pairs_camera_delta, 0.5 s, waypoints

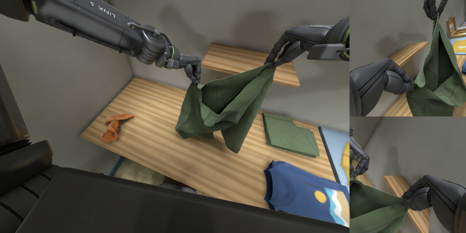R 251 -139 303, -2 26 97, -6 -96 26, 0, tips 11 33 105, 19 42 105, 4 47 106, -11 39 102, -24 40 92. L 81 -132 429, 40 62 68, -75 65 -15, 0, tips 10 -33 105, 18 -42 105, 3 -45 106, -10 -38 102, -23 -40 92. Base. Head 10 55. Camera 743, 0 -57 -82

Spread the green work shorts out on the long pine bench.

R: position x=-1 y=-14 z=-21 rotation rx=+0.0 ry=+0.0 rz=+0.0 thumb thumb_x=+5 thumb_y=+31 thumb_z=-15 index index_x=-4 index_y=-17 index_z=-9 middle middle_x=+0 middle_y=-9 middle_z=-5 ring ring_x=+0 ring_y=+0 ring_z=+0 little little_x=+0 little_y=+0 little_z=+0 | L: position x=+39 y=+44 z=+23 rotation rx=-12.0 ry=-2.7 rz=-14.1 thumb thumb_x=+6 thumb_y=-30 thumb_z=-15 index index_x=-2 index_y=+16 index_z=-7 middle middle_x=+2 middle_y=+9 middle_z=-4 ring ring_x=+0 ring_y=+0 ring_z=-1 little little_x=+0 little_y=-1 little_z=+0 | base forward=+0 left=+0 turn_left=+0.0 | head pan=+0.0 tilt=-0.1
